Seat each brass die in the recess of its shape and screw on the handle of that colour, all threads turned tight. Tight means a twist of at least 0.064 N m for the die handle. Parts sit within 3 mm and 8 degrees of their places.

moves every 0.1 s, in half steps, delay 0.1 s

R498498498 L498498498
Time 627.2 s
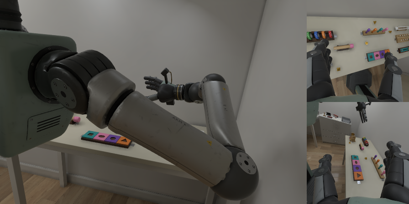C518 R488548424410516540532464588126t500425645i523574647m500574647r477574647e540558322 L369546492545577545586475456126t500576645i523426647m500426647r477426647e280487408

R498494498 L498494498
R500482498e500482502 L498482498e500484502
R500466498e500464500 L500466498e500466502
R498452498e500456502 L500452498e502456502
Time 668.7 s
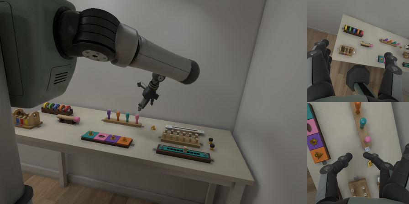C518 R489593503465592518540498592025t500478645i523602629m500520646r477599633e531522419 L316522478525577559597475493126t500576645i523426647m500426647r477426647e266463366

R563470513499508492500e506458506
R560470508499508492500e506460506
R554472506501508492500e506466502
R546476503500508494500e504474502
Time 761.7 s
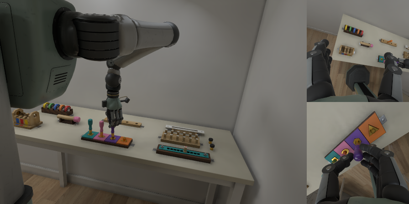C518 R452603460500600500569500428019t500482645i523513645m500518646r477514645e511489444 L316522478525577559596475493126t500576645i523426647m500426647r477426647e266464366

Rm500492498
hold
hold
hold
R500500500
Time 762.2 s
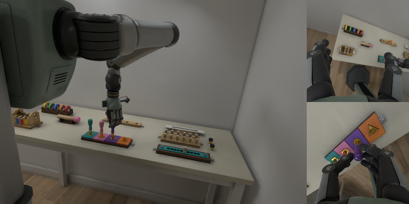C518 R452603460500600500569500428019t500482645i523513645m500519647r477514645e511489444 L316522478525577559596475493126t500576645i523426647m500426647r477426647e266464366

hold
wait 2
R504498498
R506498500
hold
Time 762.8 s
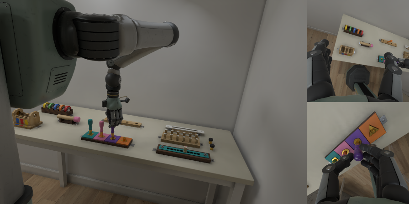C518 R452603460500600500569500428019t500482645i523513645m500519647r477514645e511489444 L316522478525577559596475493126t500576645i523426647m500426647r477426647e266464366

R502502500
hold
R502504498
R502506498
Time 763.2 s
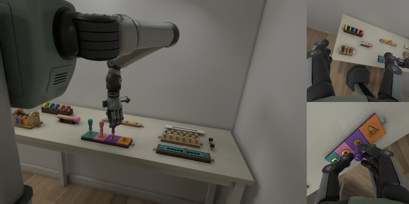C518 R452604461500600500569500428019t500482645i523513645m500519647r477514645e511489444 L316522478525577559596475493126t500576645i523426647m500426647r477426647e266464366

hold
R500504496
hold
hold
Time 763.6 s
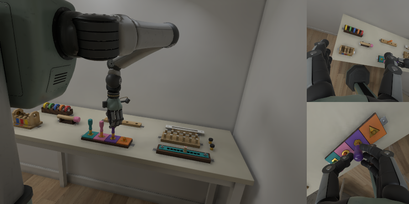C518 R452604461500600500569500428019t500482645i523513645m500519646r477514645e511490444 L316522478525577559596475493126t500576645i523426647m500426647r477426647e266464366

hold
R502500496
R500496496
R500496496
R498494496
hold
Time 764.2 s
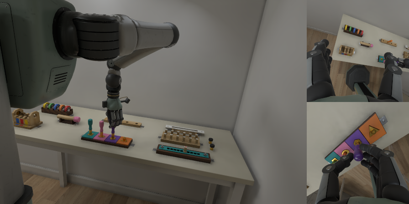C518 R452604461500600500569500428019t500482645i523513645m500519647r477514645e511490444 L316522478525577559596475493126t500576645i523426647m500426647r477426647e266464366

hold
hold
R504504498t500511496i500497499m500489497r500497499
R506506500t500517493i500494498m500485495r500494498
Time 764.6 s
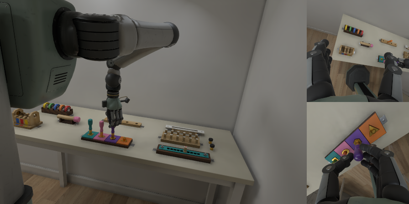C518 R452604461500600500569500428019t500482645i523513645m500519647r477514645e511489444 L316522478525577559596475493126t500576645i523426647m500426647r477426647e266464366

R504504500502504500500r500494498
R502502498502514500500m500484495
R502502498500552500500t500513495m500483495
R500502498500590502500t500512495e504516498
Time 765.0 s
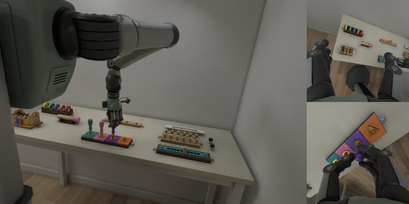C518 R452604461500600500563500422017t500485644i523507644m500520647r477508644e511490444 L316522478525577559596475493126t500576645i523426647m500426647r477426647e266464366

R500502498500610502500t500510496m500484495r500501500
R500502498500612502500i500501501m500485496r500501501
R502502500500614502500t500509497e502520498
R502502500500616502500m500484495r500501501
